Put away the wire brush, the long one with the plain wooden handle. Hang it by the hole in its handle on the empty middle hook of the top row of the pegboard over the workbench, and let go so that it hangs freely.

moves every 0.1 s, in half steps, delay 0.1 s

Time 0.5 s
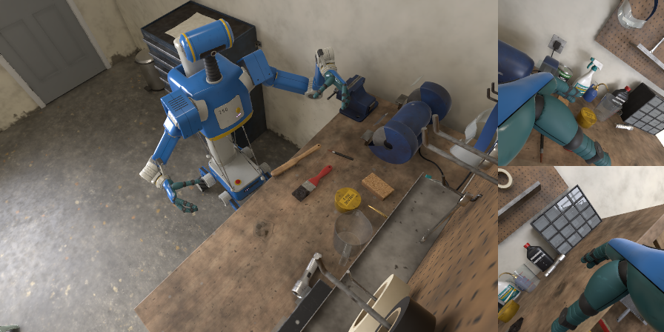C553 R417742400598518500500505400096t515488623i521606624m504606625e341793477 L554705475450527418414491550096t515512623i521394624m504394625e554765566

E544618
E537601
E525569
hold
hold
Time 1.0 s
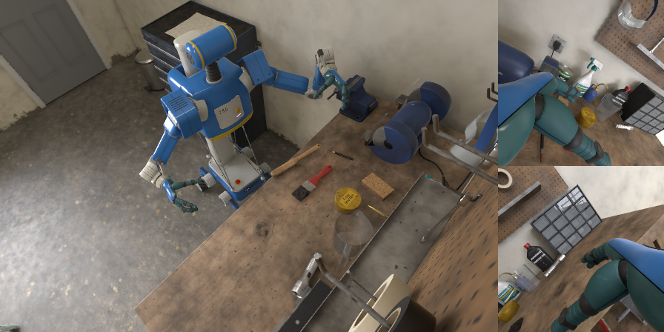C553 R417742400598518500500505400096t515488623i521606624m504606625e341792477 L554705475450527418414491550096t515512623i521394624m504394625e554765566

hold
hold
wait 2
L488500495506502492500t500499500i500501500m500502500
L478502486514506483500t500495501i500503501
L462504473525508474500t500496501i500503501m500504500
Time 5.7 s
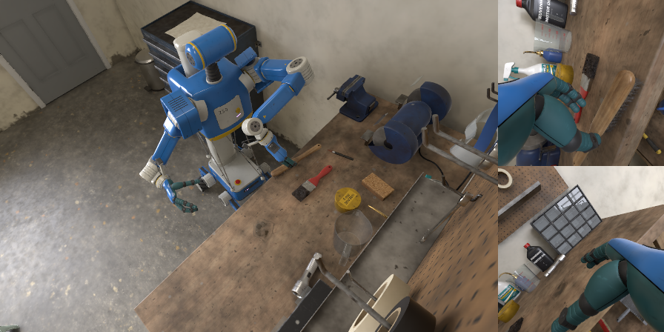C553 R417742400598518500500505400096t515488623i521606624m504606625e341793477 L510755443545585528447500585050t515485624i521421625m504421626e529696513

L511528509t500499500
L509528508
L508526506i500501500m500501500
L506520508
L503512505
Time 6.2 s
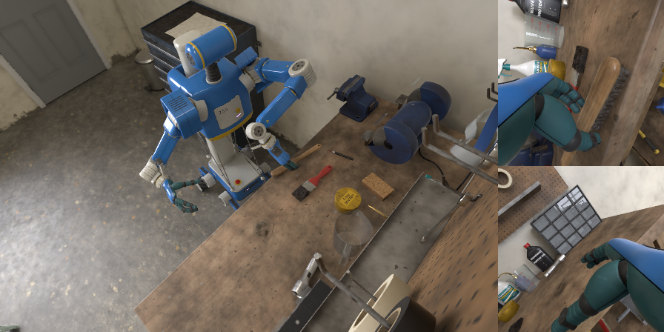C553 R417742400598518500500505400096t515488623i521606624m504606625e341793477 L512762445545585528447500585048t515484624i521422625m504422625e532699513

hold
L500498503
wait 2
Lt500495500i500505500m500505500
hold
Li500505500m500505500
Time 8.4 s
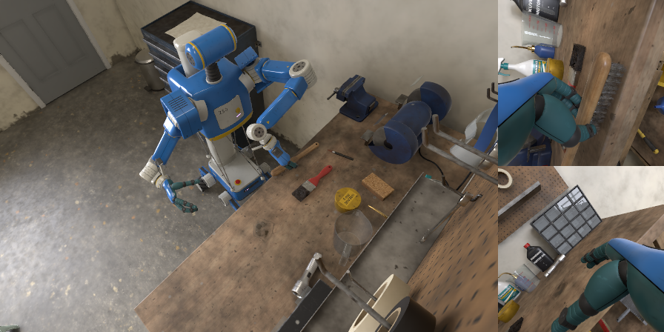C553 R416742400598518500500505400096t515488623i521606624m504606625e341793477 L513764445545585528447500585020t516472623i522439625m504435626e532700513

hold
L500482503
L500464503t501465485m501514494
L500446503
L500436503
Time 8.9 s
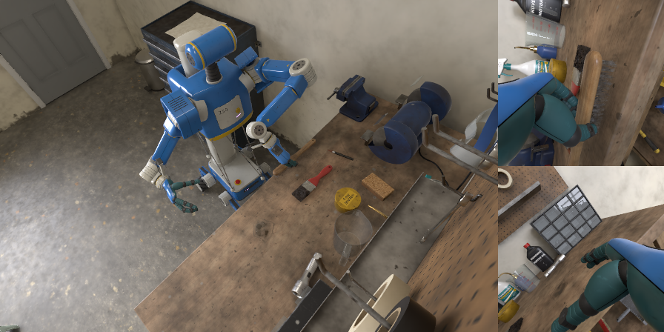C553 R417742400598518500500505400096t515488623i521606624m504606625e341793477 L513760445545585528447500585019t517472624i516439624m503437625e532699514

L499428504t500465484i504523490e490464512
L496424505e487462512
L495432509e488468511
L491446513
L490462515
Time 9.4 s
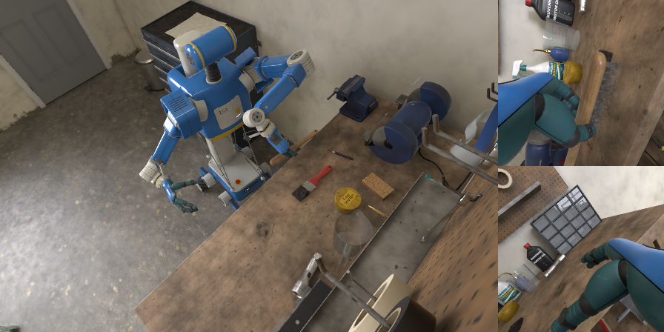C553 R416742400598518500500505400096t515488623i521606624m504606625e341793477 L512743446545585528447500585020t515472623i519439624m504436626e531691518

L490474515
L495486509t501465485i501523490m501516492
hold
L500496503i498521491
Lt505465485i492516493m500518492
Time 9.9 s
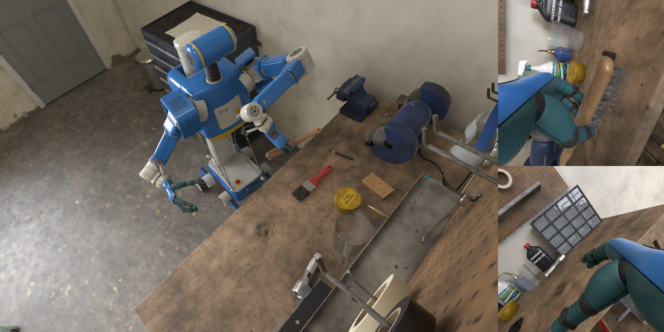C553 R416742400598518500500505400096t515488623i521606624m504606625e341793476 L510739448545585528447500585019t510472623i528442624m505435626e530688519

Lt509464485m500519491
L500494503t510465485i496518492
R500490503e500492500 L500490503e497492497
R500482503e500484500 L500482503t509465485i498520491e497482497
R500472503e500474500 L499474504e497474497
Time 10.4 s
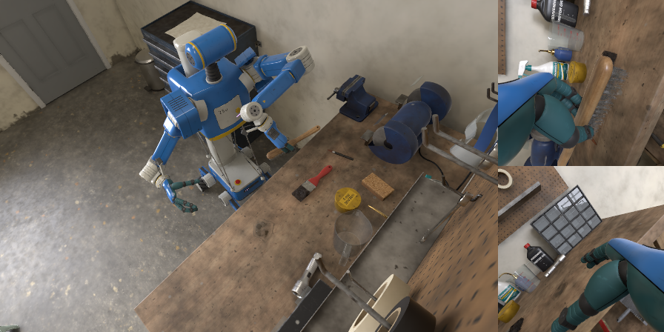C553 R417741399598518500500505400096t515488623i521606624m504606625e341792476 L510738448545585528447500585020t511472623i523440625m504435626e530688519

R499466504e502468501 L499466504498500499500e498470496
R499458504e502462501 L500458503e498462496
R500452503e501456498 L500452503e497458497
R500444503e498452493 L500444503e497454500
R500444503e498452493 L500444503e497454500
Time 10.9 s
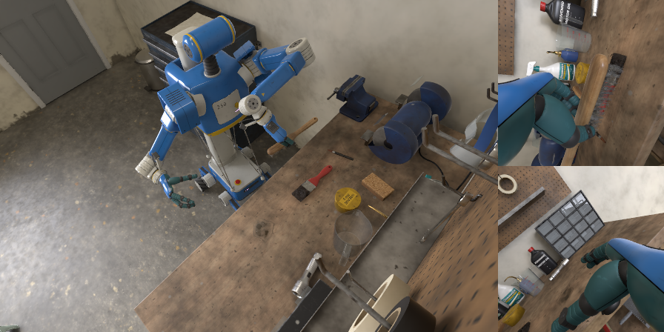C553 R416732399598518500500505400096t515488623i521606624m504606625e341783476 L510728448545585528447500585020t513472623i519439624m504437625e530679519

R500446503e500454494 L500446503e498454499
R502452504e501456498 L499450504e498456499
R500454503e500458500 L500454503e498458499
R500454503e500458500 L500454503e497458497
R500452503e501456498 L500452503e497458497
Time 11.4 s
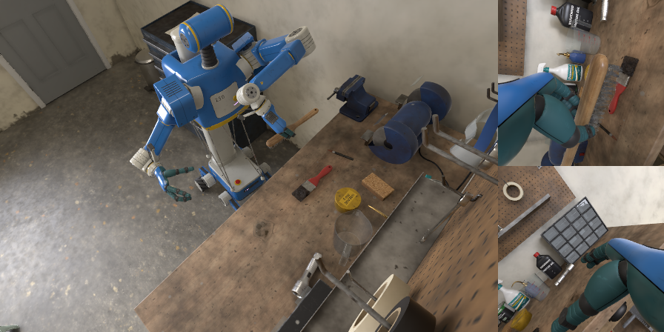C553 R417720400598518500500505400096t515488623i521606624m504606625e341771475 L510717448545585528447500585020t513472623i519439624m504437625e530667519

R500454503e502456501 L499454504e500458497
R499452504e502456501 L499454504e500456497
R500452506e500456500 L502452504t507464485i501522491m501516492e498456499
R502452504e498456499 L500452503e497456497
R500456503e500458500 L500454503e497458497
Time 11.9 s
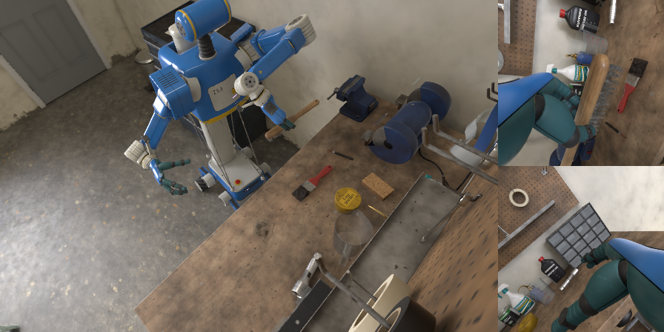C553 R416708400598518500500505400096t515488623i521606624m504606625e341760476 L510704448545585528447500585020t514472624i521439625m504436625e530655519

R500456503e502458501 L500456503e498458496
R500452503e501456498 L500454503e500458497
R500450503e500454497 L500450506e498456499
R500450503e501456498 L500450506e498456499
R499452504e500456500 L499452504e497456497
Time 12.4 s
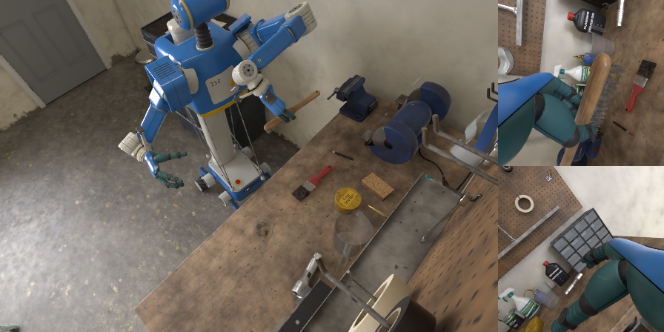C553 R417697399598518500500505400096t515488623i521606624m504606625e341748475 L510694448545585528447500585020t514472624i523439625m504436625e530644519

R500454506e500458500 L500454503e498458496
R500454503e500458500 L500454503e497458497
R500456503e502458501 L500454503e498458496
R500450503e501456498 L500452503e497456497
R500452506e501456498 L499452504e497456497
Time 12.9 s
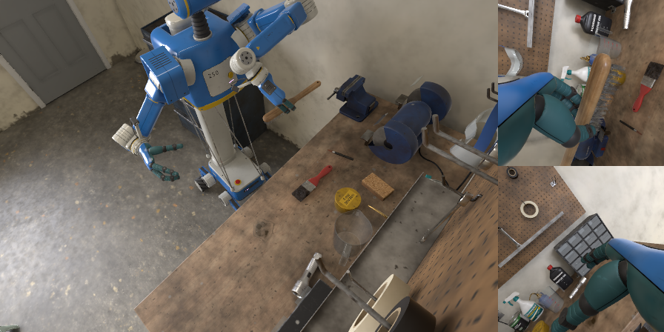C553 R416685399598518500500505400096t515488623i521606624m504606625e341737475 L510682447545585528447500585020t514472624i523439625m504436625e530633519

R500454506e500456500 L500454506t507464485i497522490m501517492e498458499
R500454503e500456500 L500454506e498458499
R500452503e501456498 L502454504e498458496
R500452503e501456498 L500452503e497456497
R499454504e500458500 L500452503e497458497
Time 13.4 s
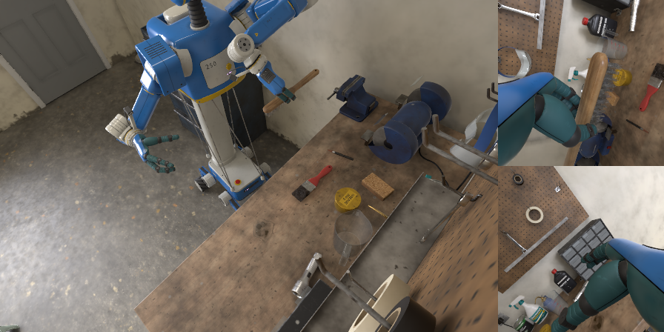C553 R416674399598518500500505400096t515488623i521606624m504606625e341726475 L510670448545585528447500585020t516472624i521439625m503437625e530621519

R500454506e500458500 L499454504e497458497
R500456506e502458501 L499456504e498460496
R500462503e502460504 L499462504e498460496
R500470503e503466508 L502470504e500466494
R500476503e503476505 L502476504t503464485e500476497
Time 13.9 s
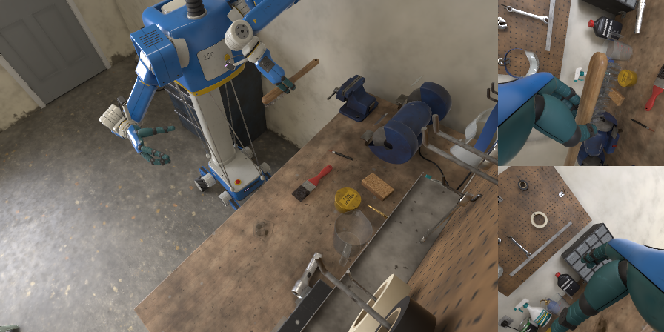C553 R416664399598518500500505400096t515488623i521606624m504606625e341715476 L510660448545585528447500585020t517472624i521439625m503438625e530610519

R502484504e502486501 L500484503e498488496
hold
R500494503
hold
R499494504
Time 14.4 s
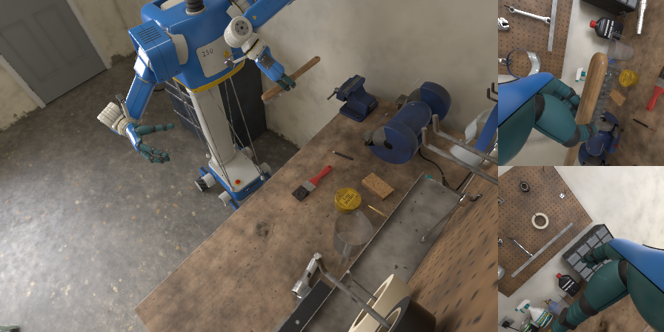C553 R417662399598518500500505400096t515488623i521606624m504606625e341712477 L510658447545585528447500585020t516472624i521439625m503437625e530607519

hold
hold
B504498498
B513494493
B525488488
B535482483
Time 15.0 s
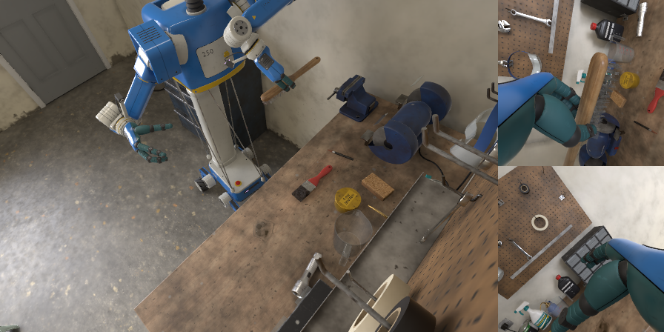C553 R416661399598518499499504400096t515488623i521606624m504606625e341711475 L510657446546585527448501585020t516472624i521439625m503437625e530607515

B544477478
Lt503465485 B551474474
B556472471
B558471471
B559470470
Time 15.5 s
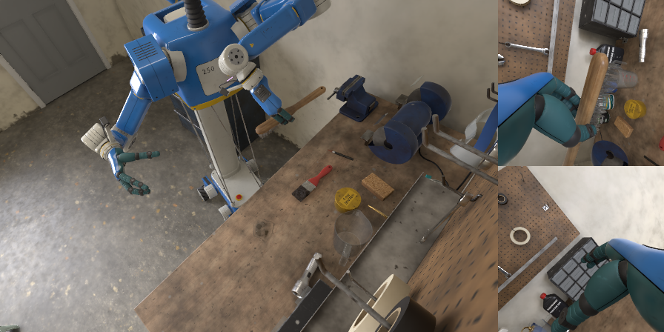C553 R407662368598518490489505401096t515488623i521606624m504606625e340711456 L505658406548585523456500590020t516472624i521439625m503437625e532607480

B556471471
B551474474
B546477477
B538481480
B527487486
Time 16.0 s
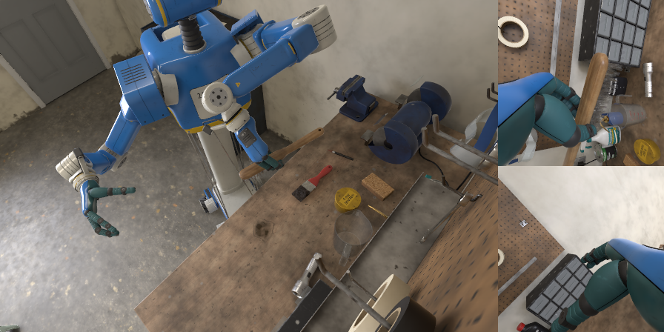C553 R395662342597518481480505402096t515488623i521606624m504606625e337711433 L496658371550585519465500594020t516472624i521439625m503437625e530607438

Lt502465485m502516491 B517492492
hold
hold
hold
hold
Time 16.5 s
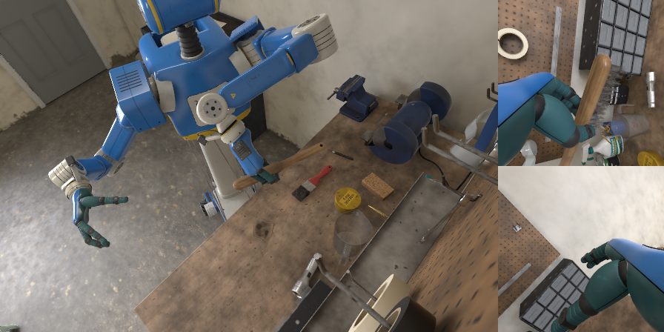C553 R392661335596518479478505403096t515488623i521606624m504606625e335711427 L494658361550585517467500595020t513472624i521439625m505436625e529607427

hold
hold
hold
Lt506465485
hold
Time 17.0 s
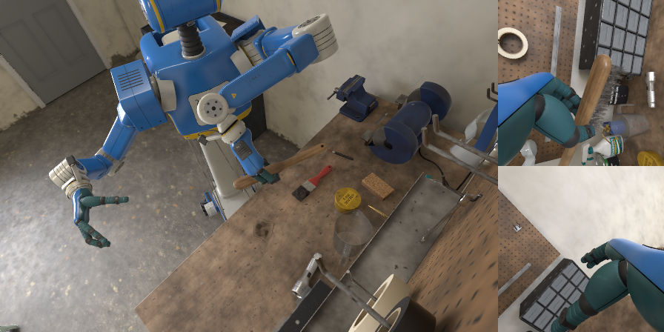C553 R392662335596518479478505403096t515488623i521606624m504606625e335711427 L493658361550585517467500595020t513472623i521439625m505436625e529607426

hold
L501488507497506496500
L497478505495512493500
L493466505492518489500
L491456509489522487500
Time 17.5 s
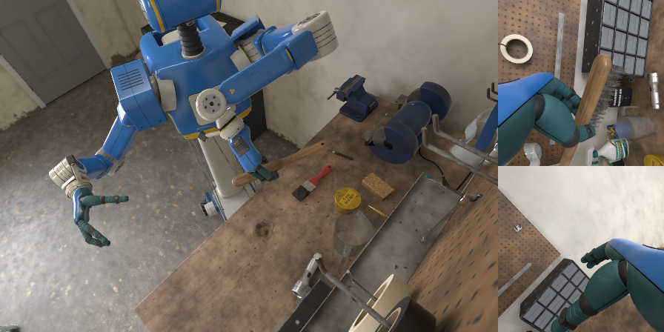C553 R392661335596518479478505403096t515488623i521606624m504606625e335711427 L493655361554583512473504596020t513472624i521439625m505436625e529606427

L489450512488528485500
L490446511487530482500
L493446510489530483500t507465485m500518491
L494442508490532484500
L495442504494534486500e515478535
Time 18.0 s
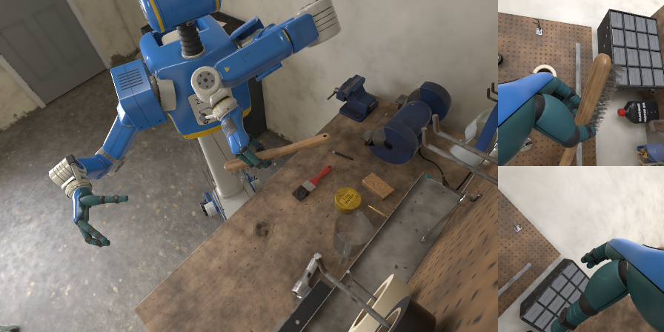C553 R391661335596518479478505403096t515488623i521606624m504606625e335711427 L491644362565575491496515599020t514472624i521439625m505436625e531600433

L499440502497534485500
L505438496497534485500
L512436490496534486500
L521436482493534487500
L529438475493534487500
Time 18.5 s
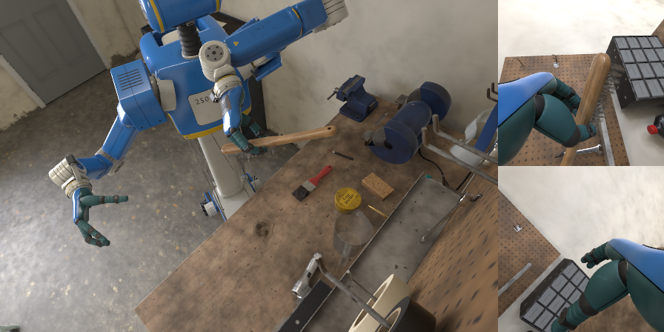C553 R391661335596518479478505403096t515488623i521606624m504606625e335711427 L491627359568565465531518593020t515472624i521439625m506437625e537596443

L536436467493536487500
L541434461493534487500e532510530
L544432460493532487500e525508526
L544430460492528489500e519508519
L539438464493524492500
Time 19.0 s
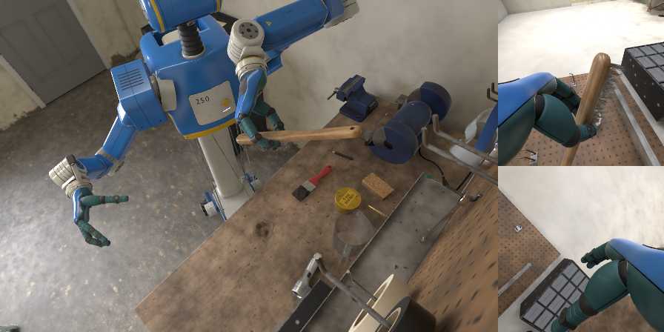C553 R392661335596518479478505403096t515488623i521606624m504606625e335711427 L501610348561555442559517579020t515472624i521439625m506437625e545599451

L532446469494518495500
L524460476496514495500
L516470486497510496500
L509482496
hold
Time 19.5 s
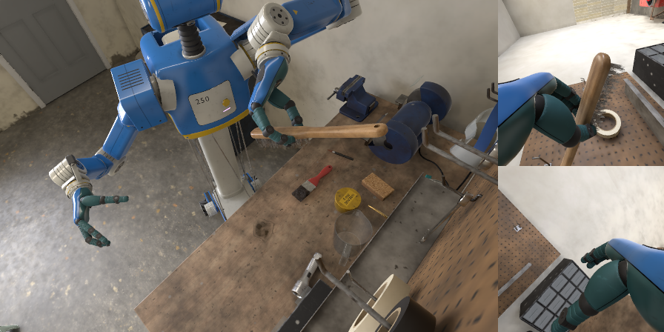C553 R392661335596518479478505403096t515488623i521606624m504606625e335711427 L507600340555550433570517570020t515472624i521439625m506437625e547601452

hold
hold
hold
hold
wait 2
L501484503501502498500
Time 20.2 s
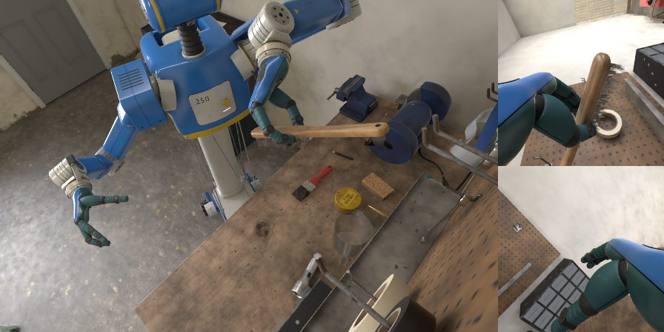C553 R392661335596518479478505403096t515488623i521606624m504606625e335711427 L507600340555550433570517569020t515472624i521439625m506437625e547601451

L500470500502504496500
L497452496505508496500
L497442492507510495500
L497430489511510492500
L498424487511510492500
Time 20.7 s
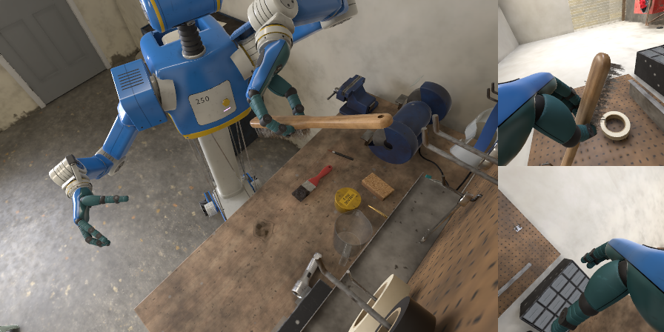C553 R392661335596518479478505403096t515488623i521606624m504606625e335711427 L507590338553551432575511566020t516472624i521439625m506437625e544598449

L500426487509510491500
L505436487505510494500
L513448484505506496500
L520456483
L525468482501500498500
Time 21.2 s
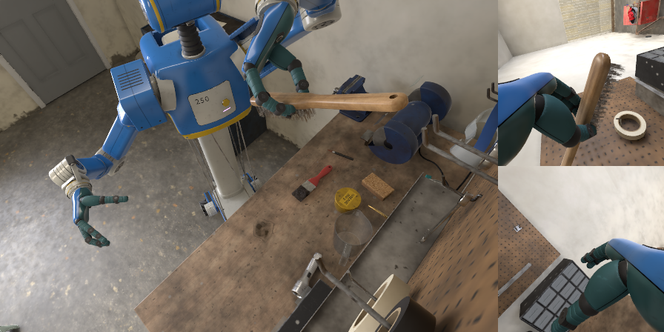C553 R391661335596518479477505403096t515488623i521606624m504606625e335711427 L508574333550553432580502560020t516472624i521439625m506437625e532594441

L525474482
L522480484
L516484490
L510490498
hold
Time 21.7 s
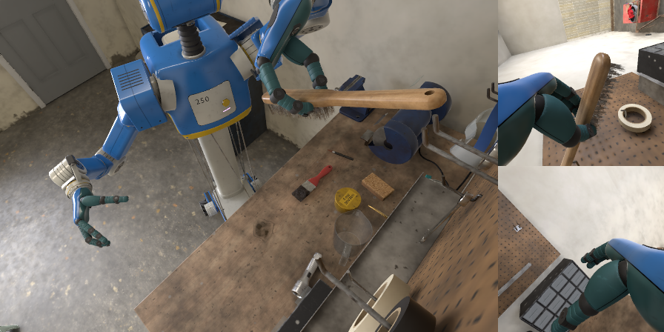C553 R392662335596518479478505403096t515488623i521606624m504606625e335711427 L513570327550553432580501560020t516472624i521439625m506437625e524593436

hold
hold
hold
L503502504
L505506503e504500502
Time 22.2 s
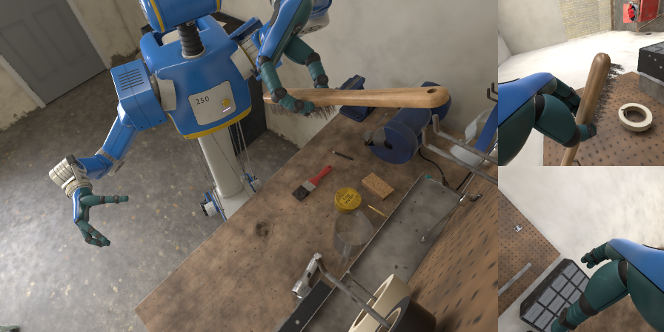C553 R392661335596518479478505403096t515488623i521606624m504606625e335711427 L513569328551553432580502560020t516472624i521439625m506437625e524593435

L507508504e505500503
L507508504e504502500
L505508503e505506498
L506508501e506506497
L506510501
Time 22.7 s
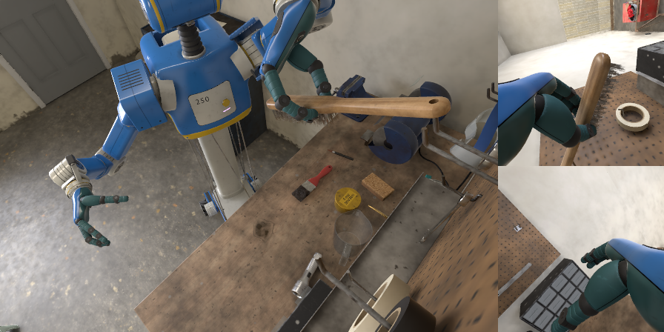C553 R392661335596518479478505403096t515488623i521606624m504606625e335712427 L514572327551553432580502560020t516472624i521439625m506437625e526594436

L506512501
L506512501
L506508501
L504504502
L502498505
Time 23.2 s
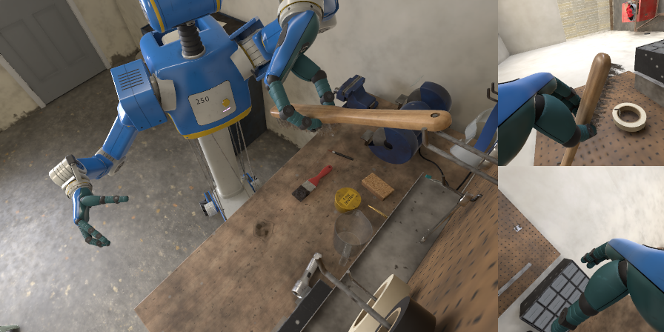C553 R392661335596518479478505403096t515488623i521606624m504606625e335711427 L516576326551553432580502560020t516472624i521439625m506437625e529595436

hold
hold
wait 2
L503498504504500502500
L503500504506500505500
L501500503505500507500
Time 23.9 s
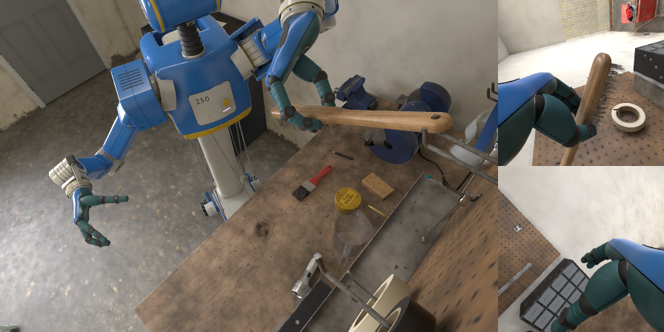C553 R392661335596518479478505403096t515488623i521606624m504606625e335711427 L516576326550554433580501560020t516472624i521439625m506437625e528595436

L501500503504500505500
L505504503498500499500
L508512502492500494500t506465485i499521491m499518491
L513520498488500489500
L514526494487500486500
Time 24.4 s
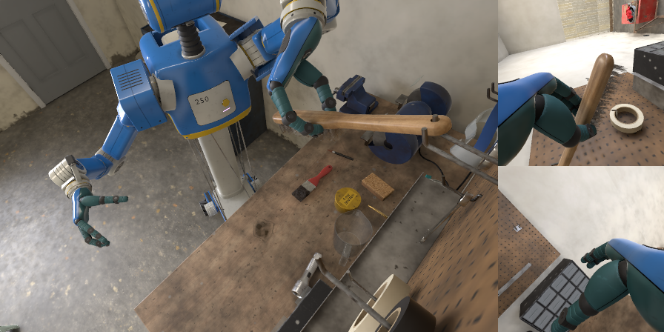C553 R391662335596518479478505403096t515488623i521606624m504606625e335711427 L516578325550554432580502560020t516472624i521439625m505437625e529596436

L517526493486500484500
L517528493484500483500
L515526492483500484500
L516526490483500484500e525514513
L516524490483500484500
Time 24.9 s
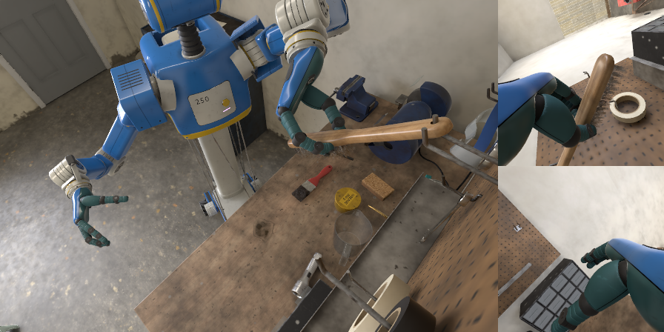C553 R392661335596518479478505403096t515488623i521606624m504606625e335711427 L520585321557535426580498560020t515472624i520439625m504437624e538601439

L515522492485500485500
L511512497491500491500
L504504502
hold
L498496508499500502500
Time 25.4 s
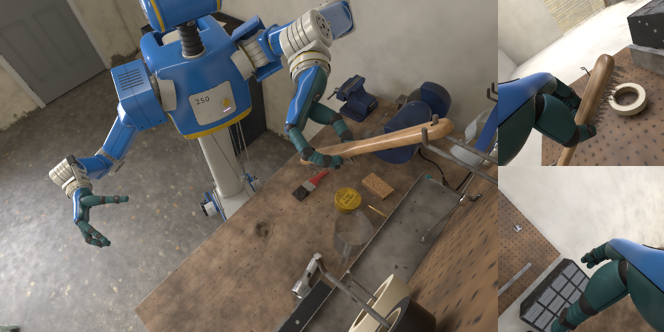C553 R392661335596518479478505403096t515488623i521606624m504606625e335711427 L523589318559524423580496560020t515472624i520439625m504437624e542604441

hold
hold
L507506499496498495500
L514514491489500490500
L521520486485500485500
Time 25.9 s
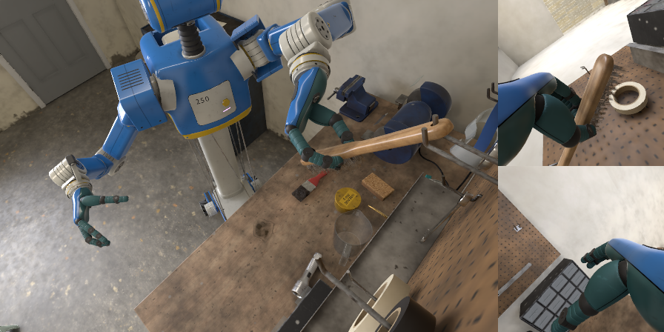C553 R392661335596518479478505403096t515488623i521606624m504606625e335711427 L524589318560520423579495560020t515472624i520439625m504437624e542604441

L524522485483500484500
L527522483480500483500
L528522481479500480500
L530520477479500480500
L531520476478500477500
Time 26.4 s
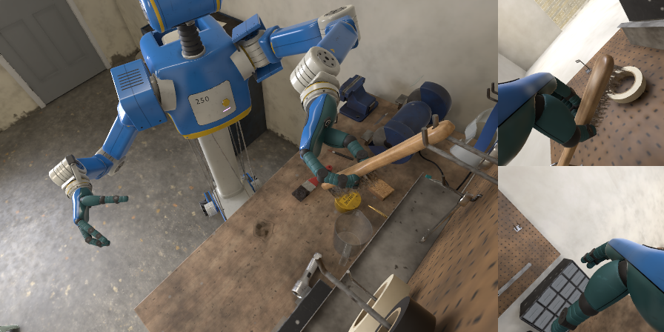C553 R392661335596518479478505403096t515488623i521606624m504606625e335711427 L529594312561501421579493561020t515472624i520439625m504437624e546610440

L535518473475500475500
L538516470473500474500
L542514468471500473500
L542510468472498472500
L540508471475498475500
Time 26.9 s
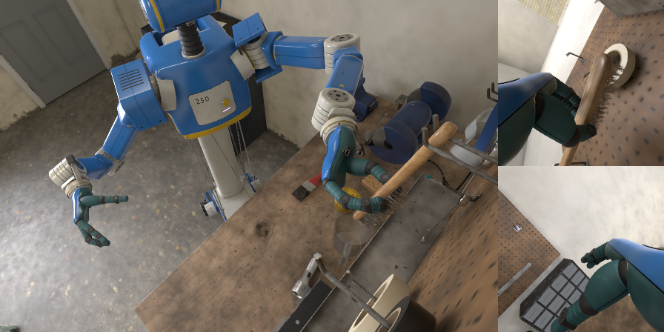C553 R392661335596518479478505403096t515488623i521606624m504606625e335711427 L538598303557467424577489563020t516472624i520439625m504437624e549626434

L534504477481498481500
L523502487
L510498498495500497500
hold
hold
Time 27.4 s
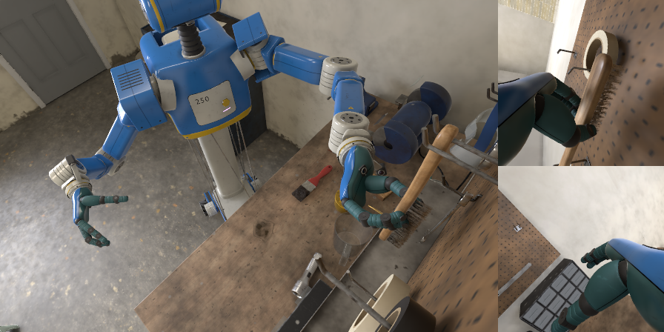C553 R391661335596518479478505403096t515488623i521606624m504606625e335711427 L543599298552453429575487564020t515472624i520439625m504437624e546639428

hold
Lt502481494i500511496m500509496
Lt501500500i500501500m500501500
Lt500502500i500498500m500498500
L502498505t501503500i500496500m500496500
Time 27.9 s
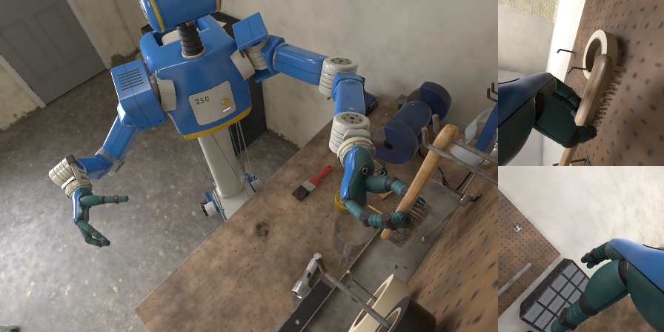C553 R392661335596518479478505403096t515488623i521606624m504606625e335711427 L543599298552453429575487564023t515475624i520438625m504436625e546639427

L502498505t501508500i500488500m500489500
Lt501510500i500487500m500488500
Lt500506500m500492500
hold
Lt499499500i501499500
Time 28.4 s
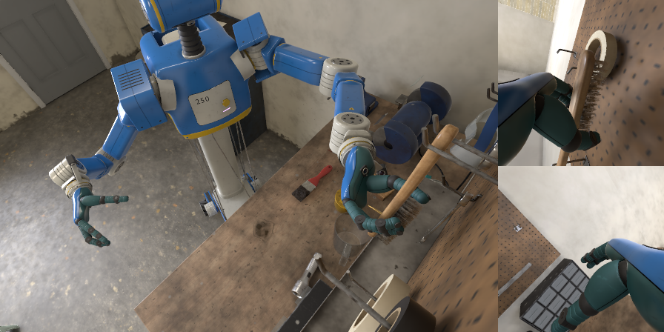C553 R392661335596518479478505403096t515488623i521606624m504606625e335711427 L543599298553453429575487564045t516484624i520424625m504424625e547640427

hold
L494496511t500501500i500498500m500499500
L482496522
L471498534t500504500i500496500m500497500
L462500543
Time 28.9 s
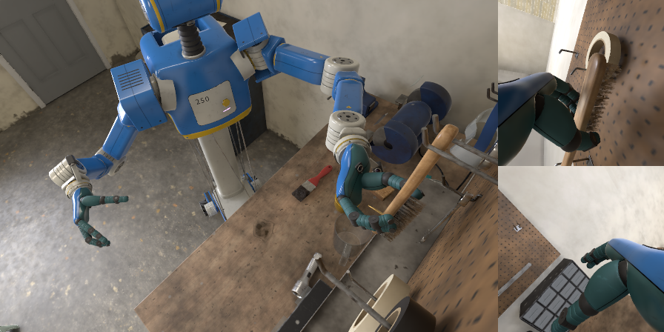C553 R392661335596518479478505403096t515488623i521606624m504606625e335711427 L541599301553453429575487564047t515484624i521422625m504423625e548640429

L455506551t500506500i500495500m501494500
L451514555
L448522556t500506500i500494500m500493500e520516522
L445528557
L450526553t500505500i500495500m500495500
